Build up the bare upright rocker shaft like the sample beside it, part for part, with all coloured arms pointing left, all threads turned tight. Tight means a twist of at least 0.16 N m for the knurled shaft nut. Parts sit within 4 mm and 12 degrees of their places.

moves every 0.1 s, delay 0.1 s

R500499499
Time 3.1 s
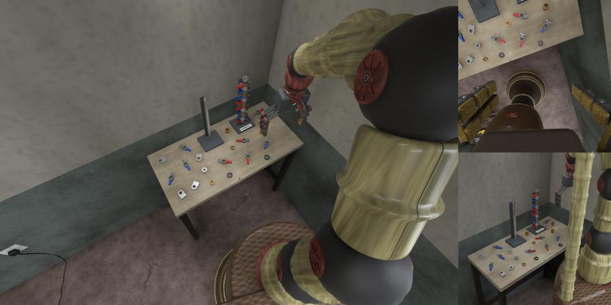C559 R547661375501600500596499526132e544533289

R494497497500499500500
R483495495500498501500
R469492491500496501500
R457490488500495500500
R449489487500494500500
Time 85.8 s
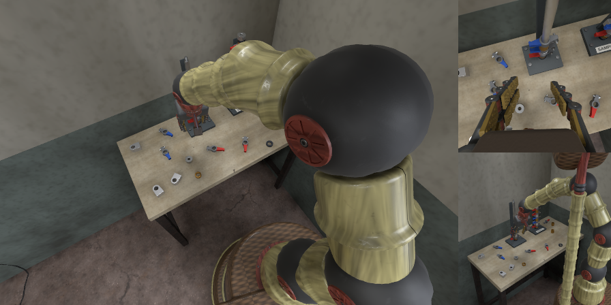C559 R466658375489592538596500529058e527537282

R481513444500526500500
R479515444500526501500
R478517445501527501500
R477519448501526500500
R477521452500524500500
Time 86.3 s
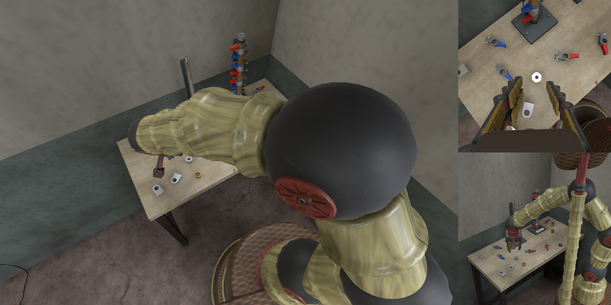C559 R456666348506591542599500485046e522539274

R480522462499518500500
R486522473499512501500
R492520485
R498518493499502501500
R501511499
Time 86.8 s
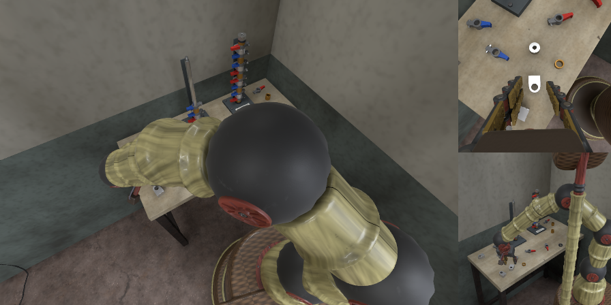C559 R449677334516590540593500463046e510545274

hold
hold
R501498499
hold
hold
R501505501
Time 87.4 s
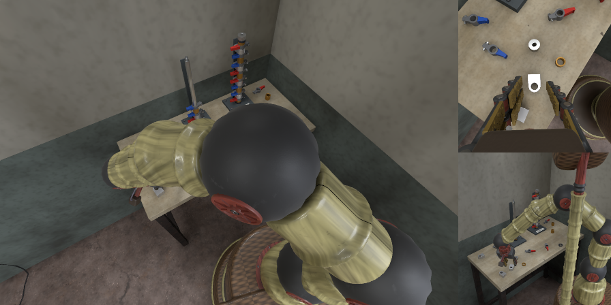C559 R448679334516591539593500463046e508546275

R501512502500501500500
R501518501
R501518500
R501514499
R501508499501500500471
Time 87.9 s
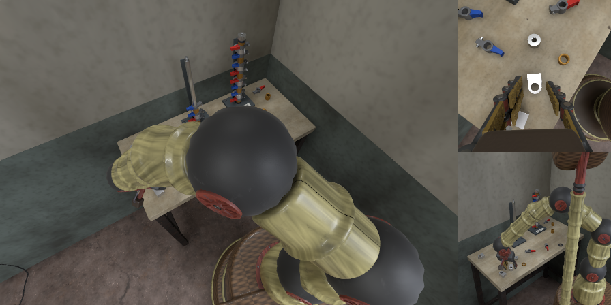C559 R449686334516591539593500462046e505549277

R501503499
R501501499
R501499500
hold
hold
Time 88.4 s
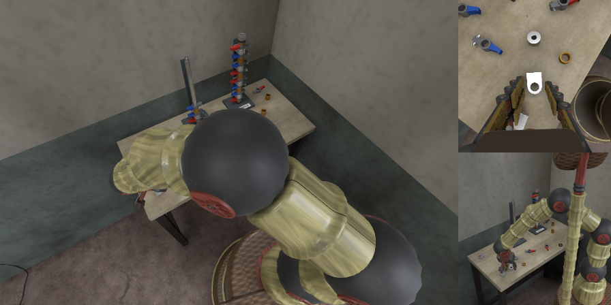C559 R449688334516590540593500462037e503550278

hold
hold
hold
hold
R501484500
R501469501500499500500
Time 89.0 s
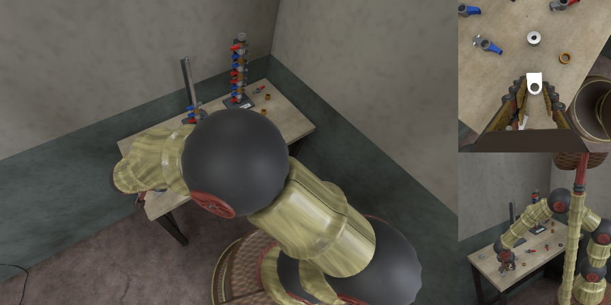C559 R449688334516590540593500462028e503550278

R501451508500496501500
R503443516500493500500
R504438526500488500500
R505439531500484499500
R506441534501482499500
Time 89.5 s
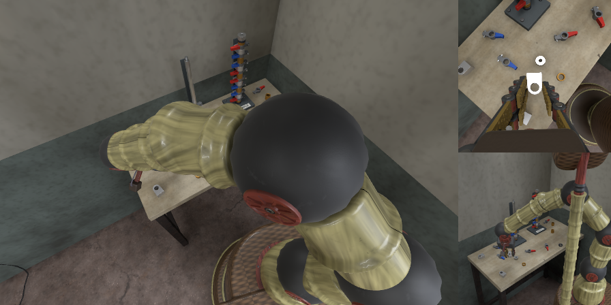C559 R449663342510591541597500474028e515541274

R507442536501481500500
R508444538501481500500
R509444540501481500500
R510446542501481500500
R511447544501480500500
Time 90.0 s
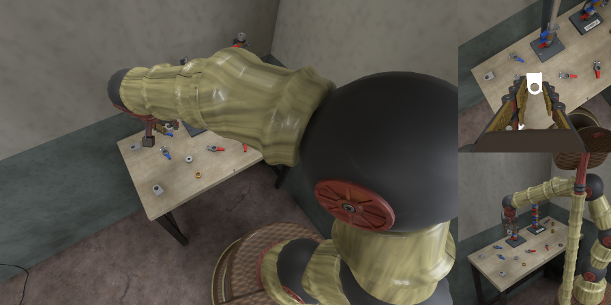C559 R452636361497591542600500507028e528534271

R512449545501480500500
R513450546501480500500
R515452547501481500500
R516455548501481500500
R517459549502484500500
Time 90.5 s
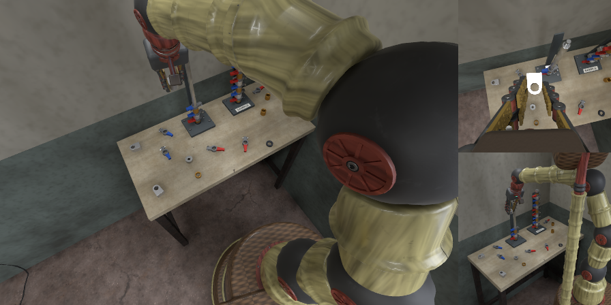C559 R457612384483591538592501539028e532531274

R518465547502489500500
R516475539502494500500
R513485530
R509497518
R506504508
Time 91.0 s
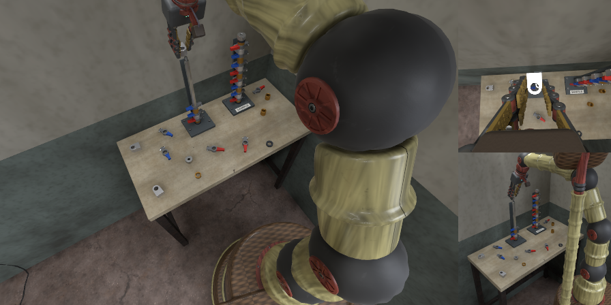C559 R464599404477590536585501552028e529532286

R503506501
hold
hold
hold
R501503500
R501508500
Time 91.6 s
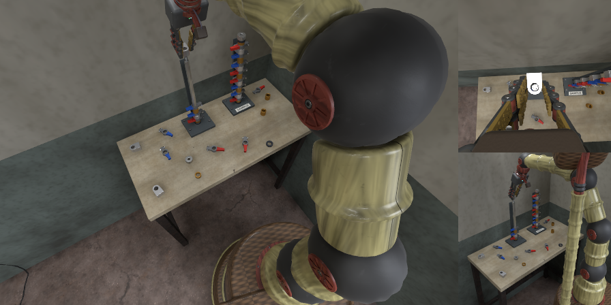C559 R465601405477590537585500552028e529533287

R501511499
R501510499500500500500
R502509499
R502508499
R502505499
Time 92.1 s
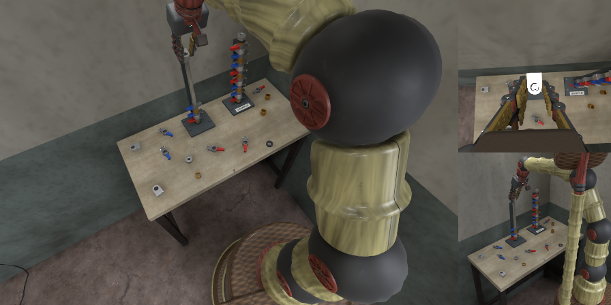C559 R465607405478590537585500552028e529533288

hold
hold
hold
R501509499
R502521498
R502537498
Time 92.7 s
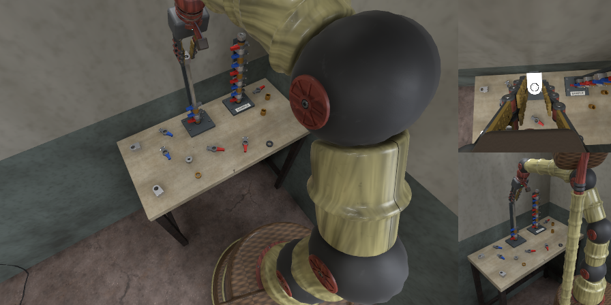C559 R465609405478590537585500552028e529534288

R502544498
R502550498
R502551499
R502552499
R502552499
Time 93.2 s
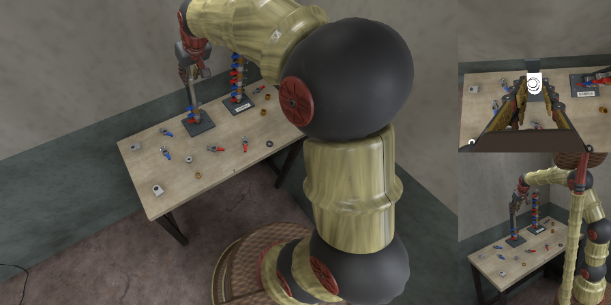C559 R465632405477590537585500552028e527537291

R502548499
R502541499
R502530499
R501519500500500500511
R501508500
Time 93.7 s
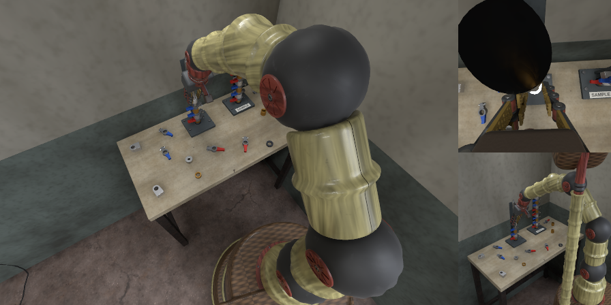C559 R465655405477590537585500552028e523542298

R501502500
hold
hold
hold
hold
hold
